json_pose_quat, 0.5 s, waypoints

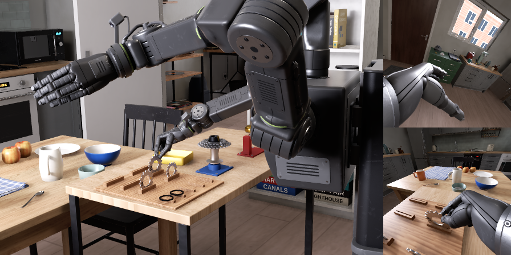R 635 -328 65, 12 65 -75, 98 -18 1, 0, tips 12 35 104, 20 43 106, 3 44 104, -8 34 51, -18 33 46. L 450 406 424, 89 4 -45, 4 -100 0, 81, tips 13 10 103, 18 -89 104, 3 -89 105, -11 -90 102, -24 -88 86. Base. Camera -186 1182 567, 41 -88 -23, -91 -41 -3
{"right": {"position": [0.635, -0.328, 0.065], "rotation": [0.222, -0.717, -0.602, -0.272], "gripper": 0.000, "thumb": [0.012, 0.035, 0.104], "index": [0.020, 0.043, 0.106], "middle": [0.003, 0.044, 0.104], "ring": [-0.008, 0.034, 0.051], "little": [-0.018, 0.033, 0.046]}, "left": {"position": [0.450, 0.406, 0.424], "rotation": [0.012, -0.850, -0.017, -0.527], "gripper": 0.081, "thumb": [0.013, 0.010, 0.103], "index": [0.018, -0.089, 0.104], "middle": [0.003, -0.089, 0.105], "ring": [-0.011, -0.090, 0.102], "little": [-0.024, -0.088, 0.086]}, "base": [0.000, 0.000, 0.000]}

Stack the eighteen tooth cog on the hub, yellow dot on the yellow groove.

{"right": {"position": [0.631, -0.331, 0.099], "rotation": [0.224, -0.718, -0.601, -0.269], "thumb": [0.017, 0.064, 0.087], "index": [0.015, 0.026, 0.097], "middle": [0.004, 0.031, 0.097], "ring": [-0.008, 0.035, 0.047], "little": [-0.018, 0.034, 0.044]}, "left": {"position": [0.450, 0.405, 0.425], "rotation": [0.012, -0.850, -0.018, -0.527]}}
